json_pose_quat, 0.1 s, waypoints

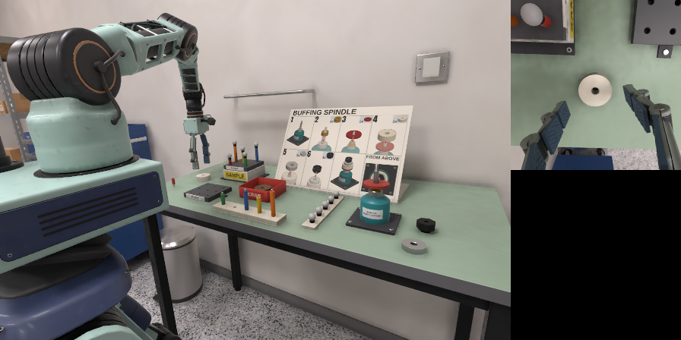R 553 408 79, 0 0 -100, -92 -40 0, 82. Base. Camera -117 -495 328, 72 65 -26, 65 -75 -7
{"arm": {"position": [0.553, 0.408, 0.079], "rotation": [0.001, -0.835, 0.550, 0.000], "gripper": 0.082}, "base": [0.000, 0.000, 0.000]}

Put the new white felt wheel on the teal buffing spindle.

{"arm": {"position": [0.553, 0.408, 0.063], "rotation": [0.004, -0.833, 0.553, 0.000]}}
